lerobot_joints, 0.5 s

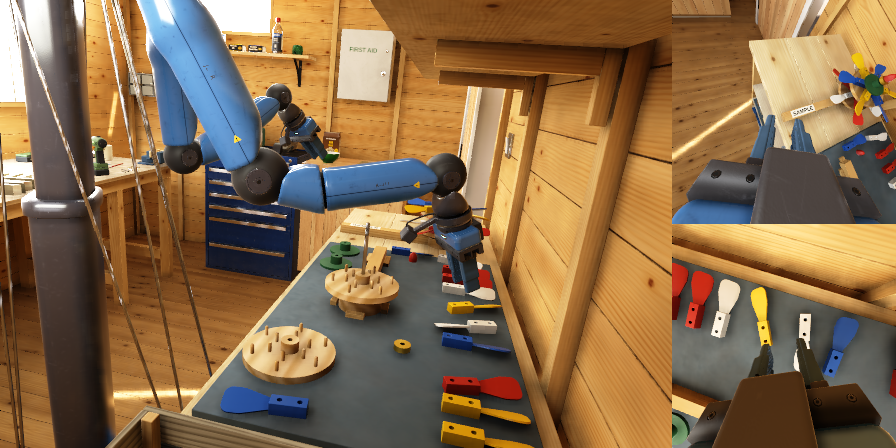R joints 11 20 80 6 -79 -9, 633 -304 108, 37 2 -93, -3 -100 -4, 35. L joints 20 -2 129 0 -84 14, 504 371 254, 64 23 -73, 50 -85 17, 26. Torso joints 836. Base. Camera 133 -994 432, 30 91 -27, 95 -29 8
{"right_j1.pos": 11.3, "right_j2.pos": 20.3, "right_j3.pos": 80.3, "right_j4.pos": 5.6, "right_j5.pos": -79.5, "right_j6.pos": -9.0, "right_grip.pos": 38, "left_j1.pos": 20.2, "left_j2.pos": -2.0, "left_j3.pos": 129.1, "left_j4.pos": 0.3, "left_j5.pos": -84.0, "left_j6.pos": 13.8, "left_grip.pos": 28, "t1.pos": 836.0, "forward.pos": 0.0, "left.pos": 0.0, "turn_left.pos": 0.0}

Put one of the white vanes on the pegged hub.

{"right_j1.pos": 12.2, "right_j2.pos": 30.5, "right_j3.pos": 61.6, "right_j4.pos": -0.3, "right_j5.pos": -77.5, "right_j6.pos": 1.2, "right_grip.pos": 31, "left_j1.pos": 20.3, "left_j2.pos": -2.0, "left_j3.pos": 129.1, "left_j4.pos": 0.3, "left_j5.pos": -84.1, "left_j6.pos": 13.8, "left_grip.pos": 28, "t1.pos": 836.0, "forward.pos": 0.0, "left.pos": 0.0, "turn_left.pos": 0.0}
